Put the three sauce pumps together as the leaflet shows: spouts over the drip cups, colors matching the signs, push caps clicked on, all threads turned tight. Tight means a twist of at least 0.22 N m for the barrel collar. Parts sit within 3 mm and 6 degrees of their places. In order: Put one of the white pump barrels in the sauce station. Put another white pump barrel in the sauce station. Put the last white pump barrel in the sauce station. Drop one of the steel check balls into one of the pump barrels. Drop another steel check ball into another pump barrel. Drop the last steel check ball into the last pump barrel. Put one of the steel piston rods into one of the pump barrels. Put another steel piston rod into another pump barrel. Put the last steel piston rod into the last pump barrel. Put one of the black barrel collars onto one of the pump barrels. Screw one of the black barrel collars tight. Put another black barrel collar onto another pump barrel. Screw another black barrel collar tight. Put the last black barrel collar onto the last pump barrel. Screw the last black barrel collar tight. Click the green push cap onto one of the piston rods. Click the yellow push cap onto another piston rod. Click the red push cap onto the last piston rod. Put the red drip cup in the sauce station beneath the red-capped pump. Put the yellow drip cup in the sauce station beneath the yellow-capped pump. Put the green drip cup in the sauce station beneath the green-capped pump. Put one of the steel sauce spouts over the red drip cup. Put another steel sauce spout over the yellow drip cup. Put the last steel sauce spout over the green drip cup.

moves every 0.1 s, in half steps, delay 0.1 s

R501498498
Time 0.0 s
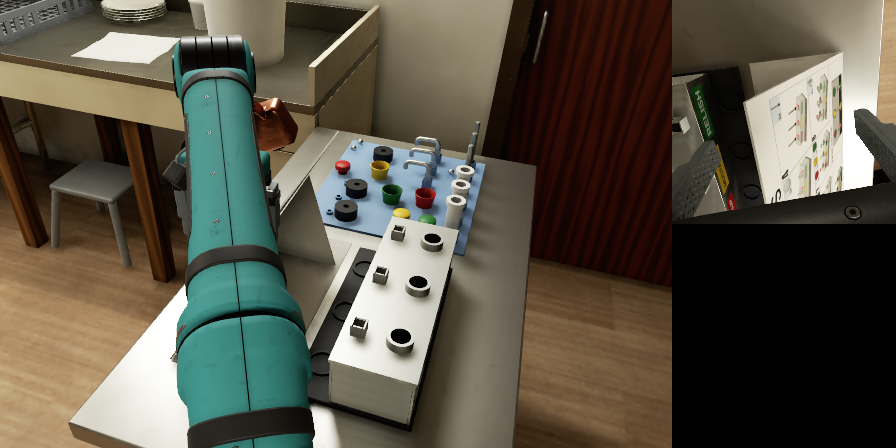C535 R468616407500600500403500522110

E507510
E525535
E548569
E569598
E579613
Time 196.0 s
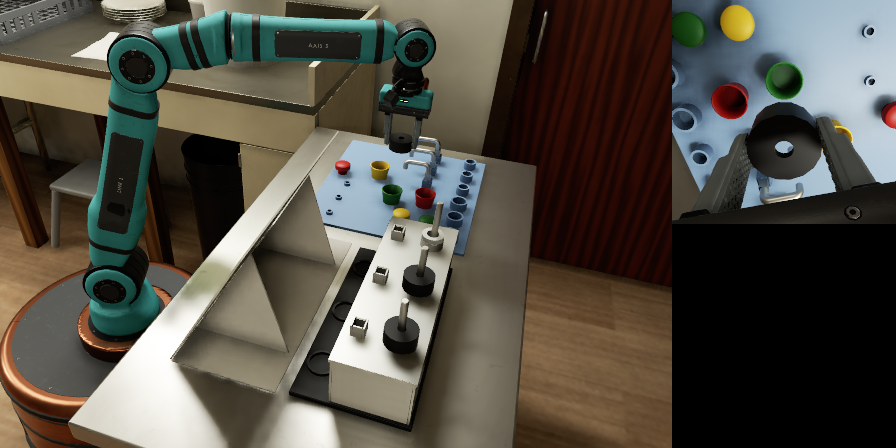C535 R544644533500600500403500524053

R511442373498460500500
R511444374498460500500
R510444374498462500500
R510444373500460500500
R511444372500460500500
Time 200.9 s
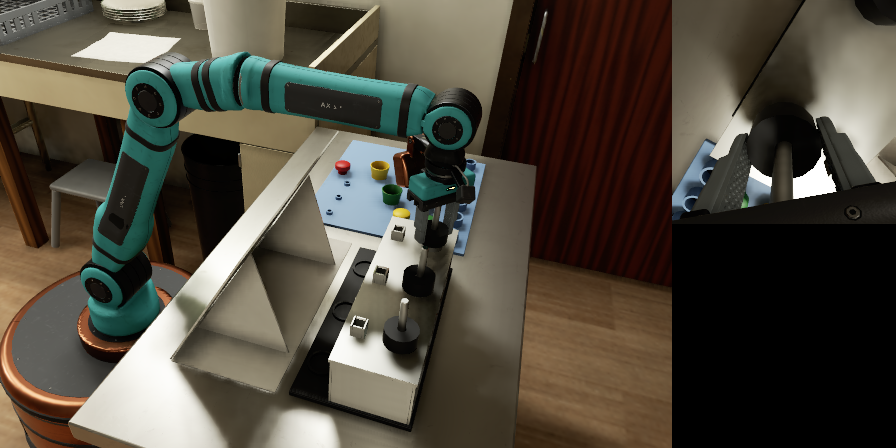C535 R551652458500600500404500472053

R498498501500632500500
R498498502500638500500
R498498502500640500500
R497500503500640500500
R497500502500640500500
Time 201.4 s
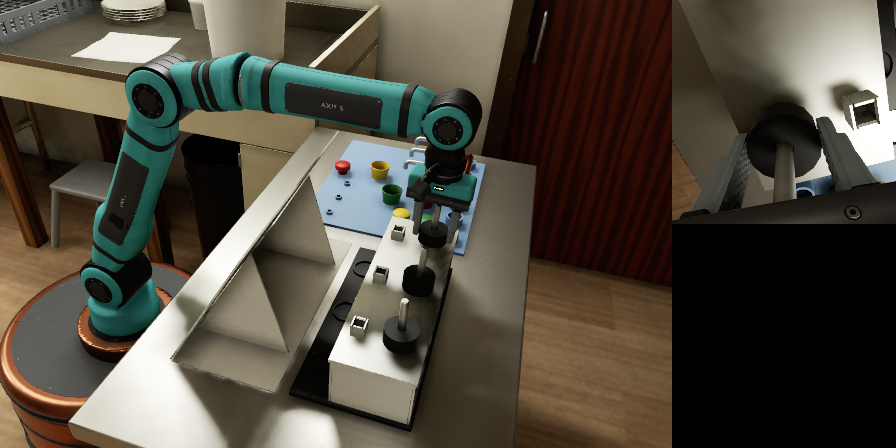C535 R551652458500600500418500558053

R497500503500640500500
R499500502500642500500
R497500501500642500500
R498500501500640500500
R498500502500640500500
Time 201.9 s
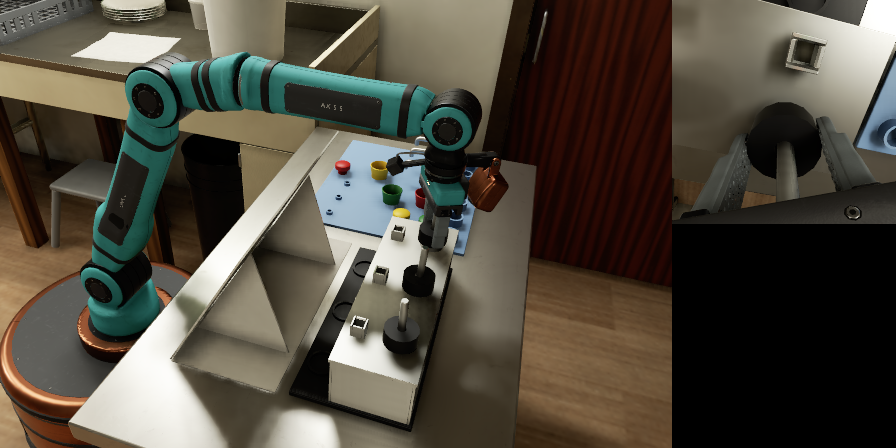C535 R551652458500600500519500598053

R498500502500640500500
R499500503500640500500
R498500501500640500500
R499500501500640500500
R499500502500642500500
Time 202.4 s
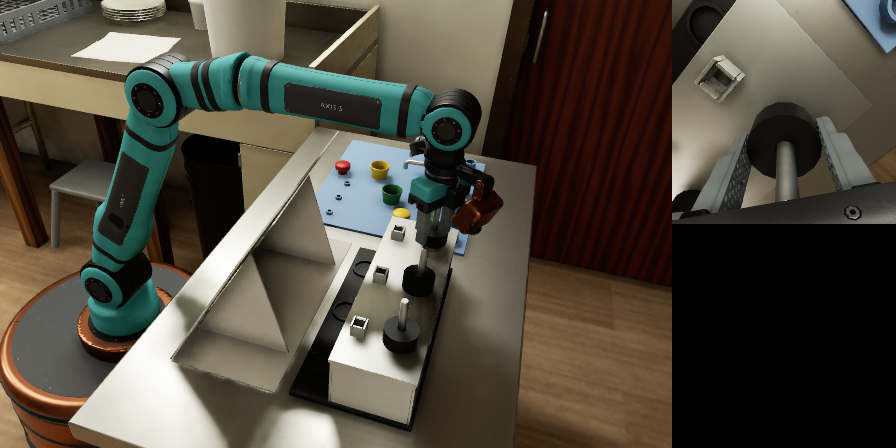C535 R551652458500600500590500544053

R497500501500642500500
R498500502500642500500
R498500500500640500500
R498500501500640500500
R498500501500636500500
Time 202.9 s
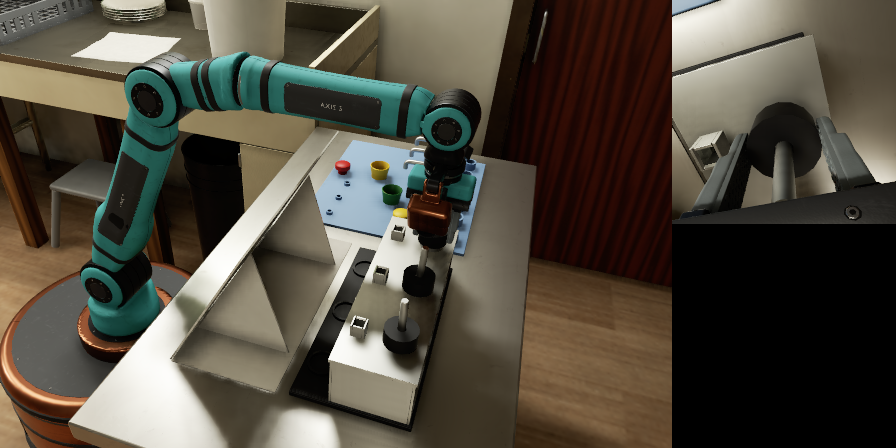C535 R551652458500600500577500436053

R498500501500622500500
R497500500500602500500
R497500501500574500500
R497500501500548500511
R498500501500526500500
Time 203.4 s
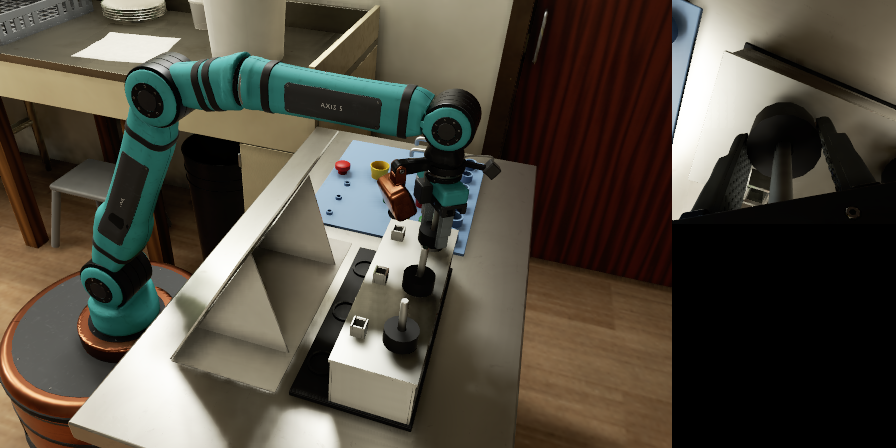C535 R551652458500600500520500402053

hold
hold
hold
hold
R498496502500474500500
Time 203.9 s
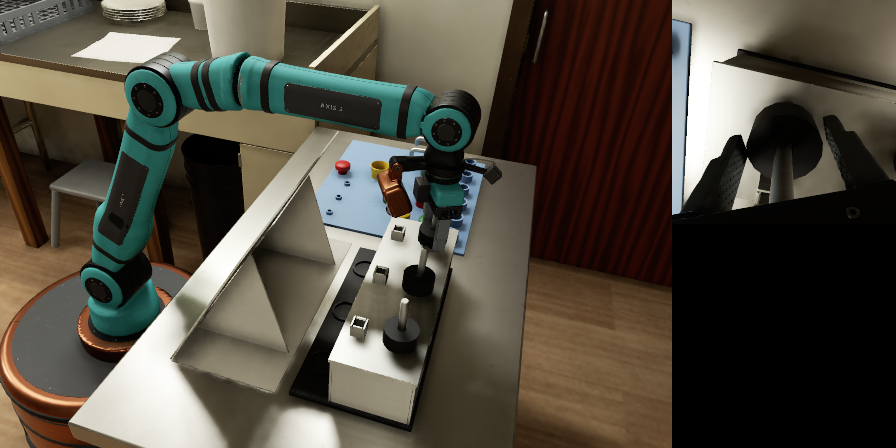C535 R551652458500600500513500401064

R498496502500444500500
R498496502500408500500
R498496500500386500500
R497496501500372500500
R497498501500366500500
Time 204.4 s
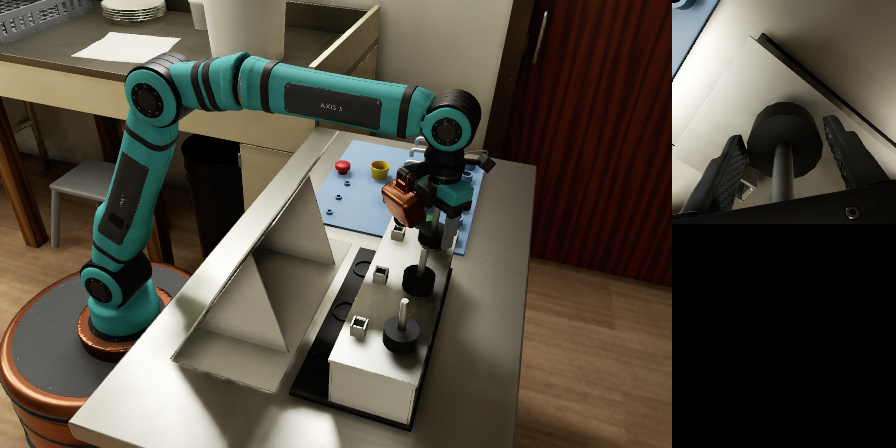C535 R551652458500600500569500428064

R499498501499364499500
R498498501499364498500
R498496501499364498500
R498496500500366500500
R498498500500366500500
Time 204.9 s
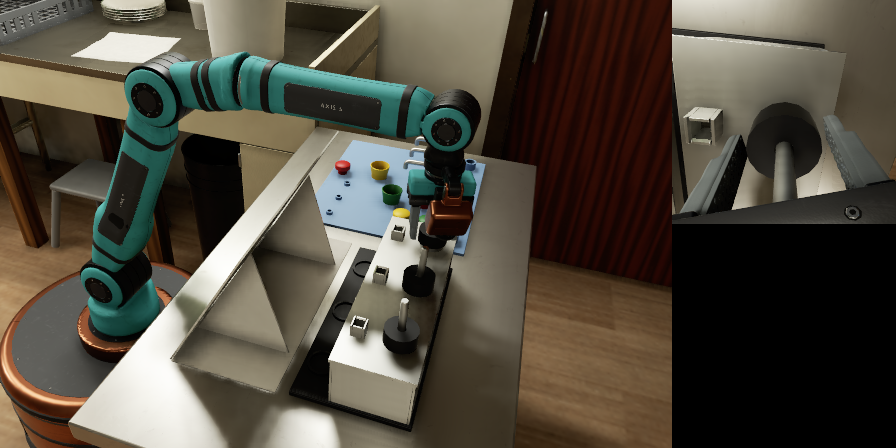C535 R551652458500600500598500519064

R498498502500366500500
R497498501500364500500
R497496501500364500500
R497496500500364500500
R498498501500364500500
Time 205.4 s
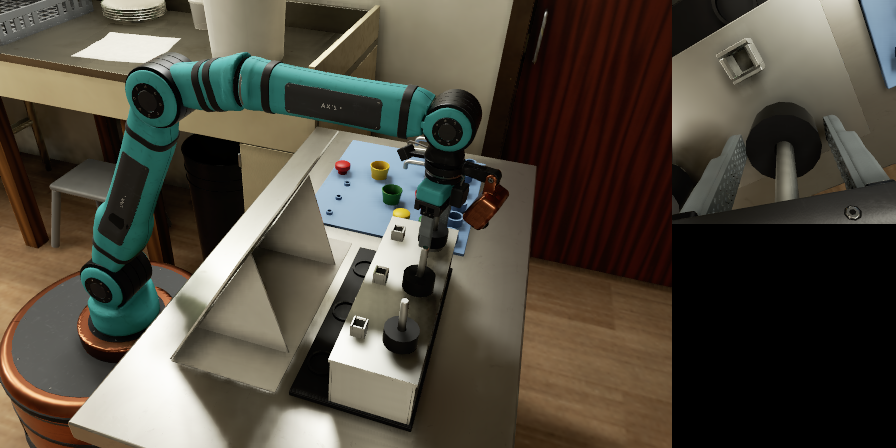C535 R551652458500600500537500593064

R498498501500364500500
R498498500500364500500
R498498500500366500500
R498496501502366499500
R497496501503366499500
